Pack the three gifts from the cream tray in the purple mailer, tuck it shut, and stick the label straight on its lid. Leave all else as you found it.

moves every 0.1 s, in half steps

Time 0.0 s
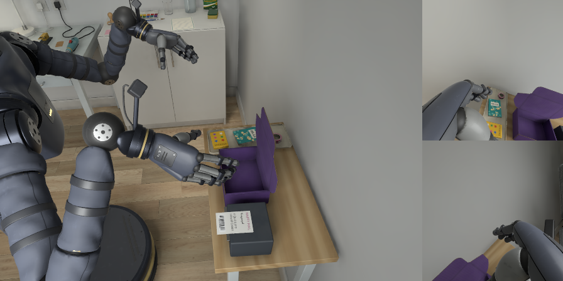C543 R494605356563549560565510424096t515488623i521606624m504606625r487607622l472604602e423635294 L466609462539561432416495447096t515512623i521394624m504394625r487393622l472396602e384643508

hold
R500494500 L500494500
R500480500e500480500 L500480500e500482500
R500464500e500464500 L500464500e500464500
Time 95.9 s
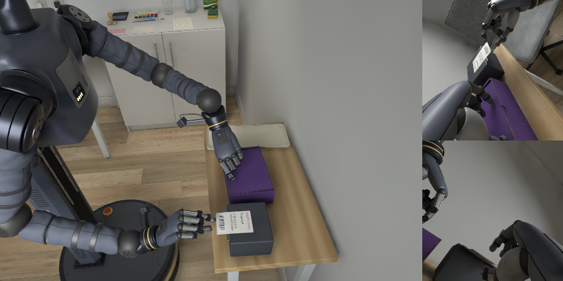C543 R489668349596526505526403501013t515527624i515568625m507543574r490541566l478540559e363654348 L505668398531595503487501599040t515491624i515415626m507456574r490459566l479461560e446634485

R521500502 L521466517498500507500t500492500i500509499m500500497r500500497l500500498
R517498501t500506498i501493498m500500499r500500498l501500499 L537464535498500515500t501489499i501511499l501500497
R515498502t500501500i500498500m500501500r500499500l501500500 L554468553496500522500t500503500i500496500m500500501r500501501l500500501
R513500501i500501500 L568472564495500528500r499500502
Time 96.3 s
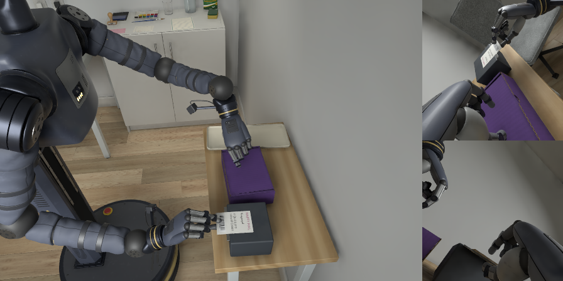C543 R493667349596526505526403501006t515531624i516562625m507543573r490541565l479540559e366656347 L512661405521598501487501599029t516484624i516424625m507456572r491460564l479461558e450629486

L571472569494502531500i499492500
R502500499 L559474556495502526500r500500501
R500500500 L531486531496500514500
hold
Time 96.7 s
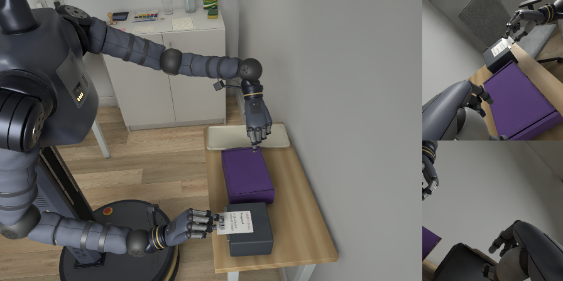C543 R494668349596526505526403501010t515529624i516564625m507544574r490540566l479540559e367656347 L524656416504600497488503599040t515491624i515416625m507456574r490460566l478461560e457620484

hold
hold
Rt500505500i500497500
L500500500
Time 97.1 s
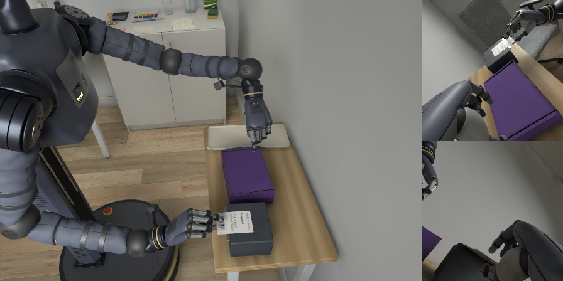C543 R494668349596526505526403501009t515530624i516563625m507544574r490540566l479540559e367656347 L523656416504600497488503599040t515491624i515416625m507456574r490460566l478461560e457620484

Rt500505500i500496500
Rt500505500i500496500
Rt500504500i501496500
Rt500505500i501496500
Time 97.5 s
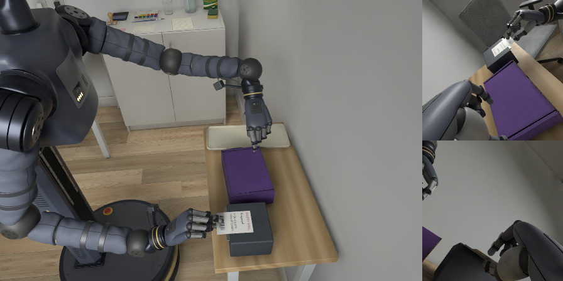C543 R494668349596526505526403501000t515536625i516558625m507544574r490540566l479540559e367656347 L523656416504600497487503599040t515491624i515416625m507456574r490460566l478461560e457620484

Rt500505500i501496500
Rt500505500i500496500
Rt500504500i500496500
Rt500502500
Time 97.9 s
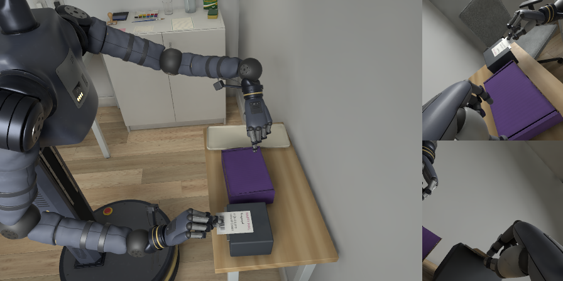C543 R494668349596526505526403501000t515541625i516555626m507544574r490540566l479540559e367656347 L523656416504600497487503599040t515491624i515416625m507456574r490460566l478461560e457620484

Rt500505498i501496498m500499499r500501499
Rt500508497i501495497m500500497r500500497l500500497
Rt500508497i501494498
Ri501493498m500500497r500500497
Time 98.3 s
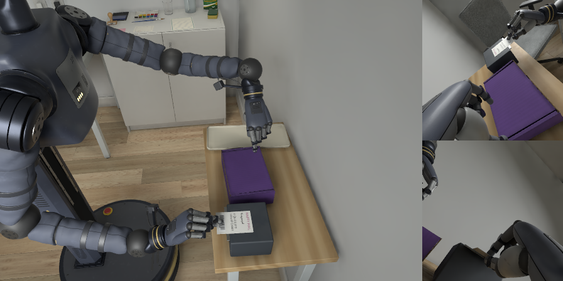C543 R494668349596526505526403501000t515543624i516555625m507544572r491540564l479540557e367656347 L523656416504600497487503599040t515491624i515416625m507456574r490460566l478461560e457620484

Rm500500497r500500497l500500498
Rm500500497l500500498
Rm500500497r500500497l500501498
R498494501 Lt500493500i500507500
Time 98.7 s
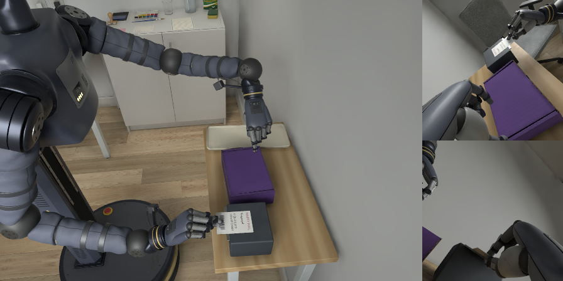C543 R494667349596526505526403501000t515543624i516555626m507544568r491540561l479540554e367656347 L523656416504600497487503599040t515491624i515416625m507456574r490460566l478461560e457620484

R492482500m500500497r499501498l500501498 Lt500487500i500512500
R485466500 Li500512500
R479450500 Lt500490500i500512500
R483444507r500502499 Lt500491500i500505500
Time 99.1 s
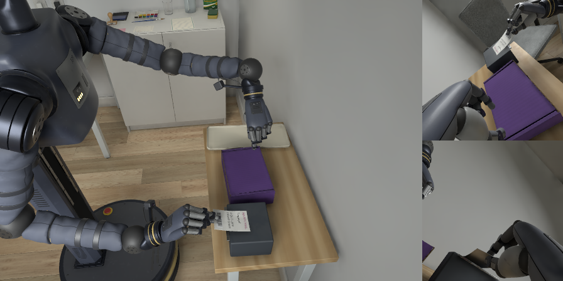C543 R492661349596526505526404501000t515543624i516554625m507544565r490541559l478541553e363654347 L523656416504600497487503599020t515478625i515429625m507456574r490460566l478461560e457620484

R494446522 Lt500498500i500505500
R506456544 Lt500496500i500503500
R523472568e515510533 Lt500498499i500504499
R534486586e532516533 Lt500498500i500501500
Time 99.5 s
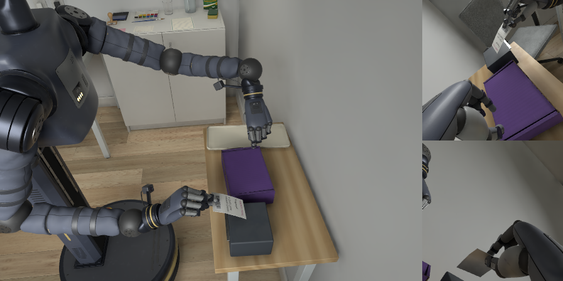C543 R493652358596526505526403501000t515543624i516554625m507544565r490542558l478541552e362654351 L523656416504600497487503599012t515473624i515434625m507456574r490460566l478461560e457620484

R541498594502498499500e542518532 Lt500498499i500503499
R542504598506498498500e547518535 Lt500494499i501506499m500500498r500500498l501500498
R542506598508496500500e552516531 Lt500499500i500501500m500500501r499500500l501500500
R541510596510494499500e553514527 Lt500496500i500502500m499500500r500500499l500500499
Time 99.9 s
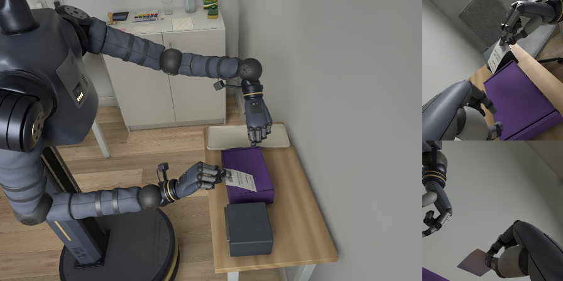C543 R502652378596525507526403498000t515543624i516554625m507544565r490542558l478541552e372658359 L523656416504600497487503599006t515469624i516438624m507456573r490460565l479461559e457620484

R538514591513494501500e556514522 Lt500503501i500496501m499500501r500500501l500500501
R533518580513496503500e550512515 L502502493i500497501
R522526558509496504500e538508508 L506502476m500500501
R512532534504496507500t501505499e523504500 L510504460
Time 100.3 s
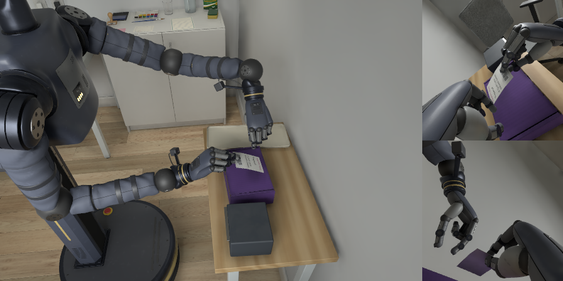C543 R509656396596526512527404491000t515543624i516554625m507544565r490542558l478541552e383660363 L524657414504600497487503599010t515471624i516435626m506456574r490460566l479461560e457620482

R502536514501498510500e509502489 L510510454
R494536502499500511500e500500485 L508514454
R491532498498500509500e494500487 L505518459
R491522498500500508500e492500492 L503516468
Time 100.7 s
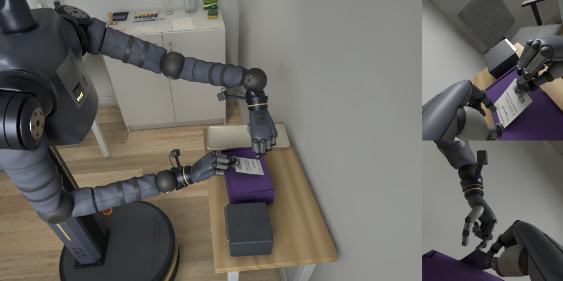C543 R508664397594532512533406491000t515543625i516554625m507544565r490542558l478541552e383661361 L526660404504600497488503599011t515472624i516435626m506456575r490460566l479461560e459619474

Re495500497 L501510483
R498502501
L500500500
hold
hold
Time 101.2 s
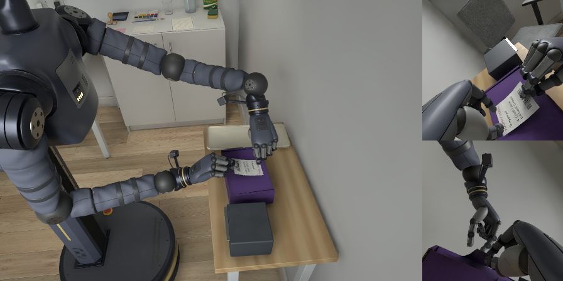C543 R508665397593534512535407491000t515543625i516554625m507544565r490542558l478541552e383661360 L526661402504600497487503599011t515472624i516435626m506456575r490460566l479461560e460619472

Re509504475
Re521506455
Re525504447
Re529502448
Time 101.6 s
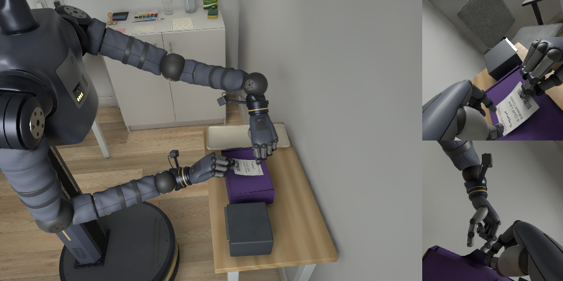C543 R508665397593534513535407491000t515543625i516554625m507544565r490542558l478541552e386661353 L526661402504600497487503599011t515472624i516435626m506456575r490460566l479461560e460619472

Re533502447
Re537500446
Re541496445
R502500499498500501500e536494457 L501506496
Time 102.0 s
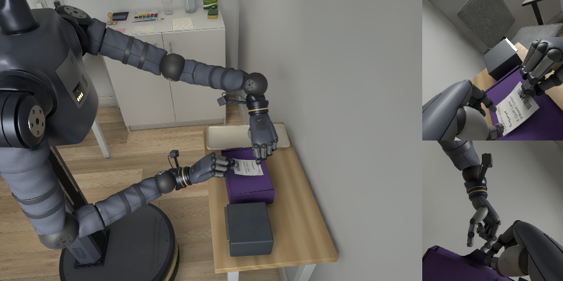C543 R508665397593534512535407491000t515543625i516554625m507544565r490542558l478541552e394661341 L526661402504600497487503599011t515472624i516435626m506456575r490460566l479461560e460619472

R502500499496500499500 L501518489
L500526485
L501524487
R502498499498500509500e494500500 L500520494
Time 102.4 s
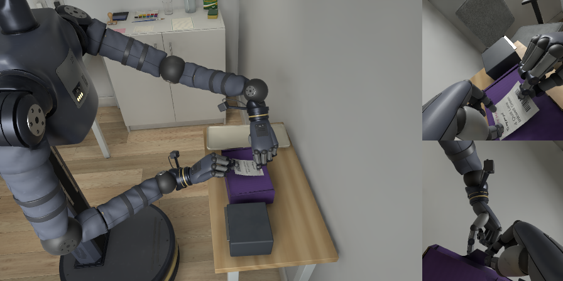C543 R508665397593534512535407493000t515543625i516554625m507544565r490542558l478541552e396661339 L526665400504600497488503599011t515472624i516435626m506456575r490460566l479461560e459620469

R502498499498500521500t502506498e487500504 L499518498
R502496501496500530500e482502509 L500512500
R502496501495500533500e483502515
R504494501497500532500e495502512
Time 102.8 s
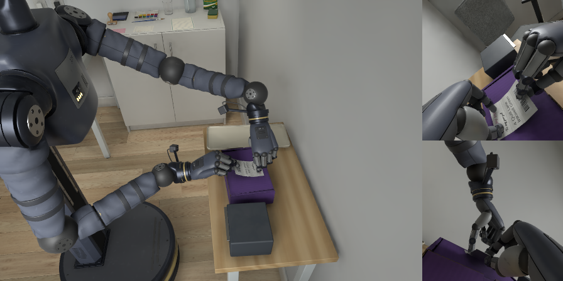C543 R508665397585551510552415495000t515543624i516554625m507544565r490542558l478541552e394661340 L526667399504600497487503599011t515472624i516435626m506456575r490460566l479461560e459620468

R507494502497500532500e514500498
R509496502495498533500e535498484
R509498502496498537500e548498480
R507500502496500530500
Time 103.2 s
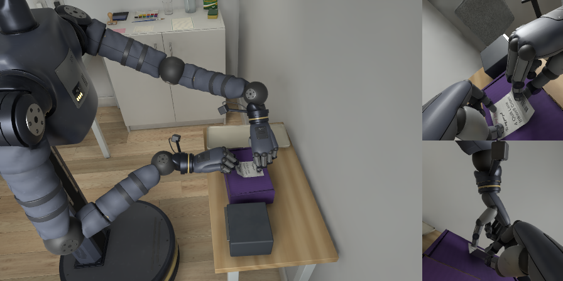C543 R509665397570570509571430497000t515543624i517554625m507544565r490542558l478541552e400661338 L526667399504600498488503599011t515472624i516435626m506456575r490460566l479461560e459620468

hold
R501502502499500504500
Lt499499500
hold
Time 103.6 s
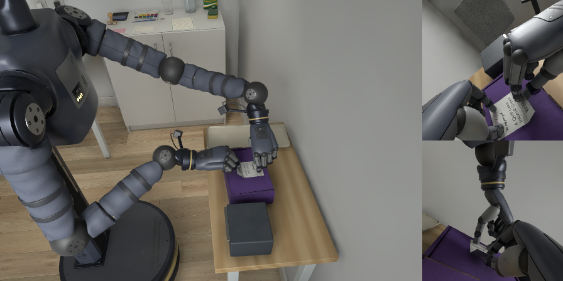C543 R509665397565575508576435498000t515543624i516554625m507544565r490542558l478541552e402661338 L526667399504600498487503599011t515472625i516435626m506456575r490460566l479461560e459620468

Rt501503499i500497499
R502500501t500501500i500499500
R502498501t500498500i500502500
R502496501t500497500i500503500
R502496499t501496500i500504500
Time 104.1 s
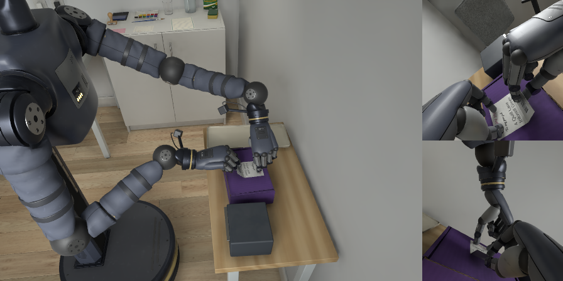C543 R510665397565575508576435498000t514541625i516556625m507544565r490542558l478541552e403661338 L526667399504600498487503599011t515472624i516435626m506456575r490460566l479461560e459620468

R500494500t501491500i499507500m500500502r500500502l500500502
Rt501491500i499504500m500499505l500500503
R500496500t501492499i499503500m500500504r500497504l500499503
R498496501m499501504r500498504l500500503 L498508501500500500500
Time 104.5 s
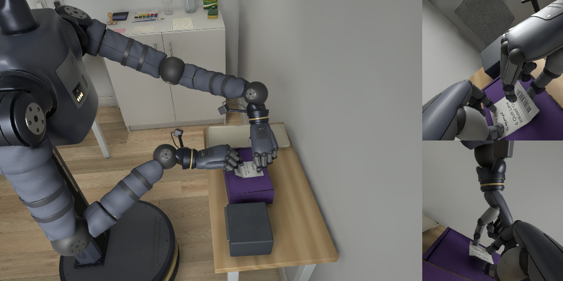C543 R510664397565575508576434498007t514531625i515561626m507543569r490541560l478541555e403661338 L526667399504600498487503599011t516472625i516435626m506456575r490460566l479461560e459620468

Rt502498499m499501503r500499505l500500502
R498498501l500500502
Rm500500502r500500502
Rt501501500m500500502r500500501 Lt497499499
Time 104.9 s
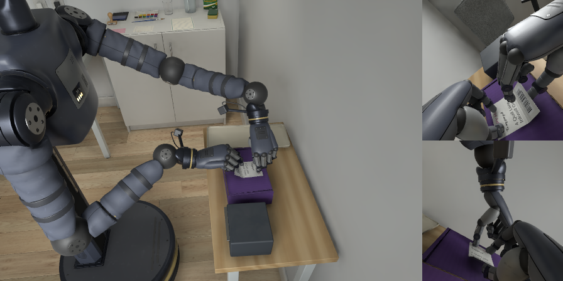C543 R510664397566575508575434498010t515529624i515562626m506544572r490540565l478540558e403661338 L526667399504600498487503599011t516472625i516435626m506456575r490460566l479461560e459620468

R498500501t501502500l501500501
R496500499
R493500498t501502500m500499501l500499501
R489498499t501502500l500499501 Li499500500
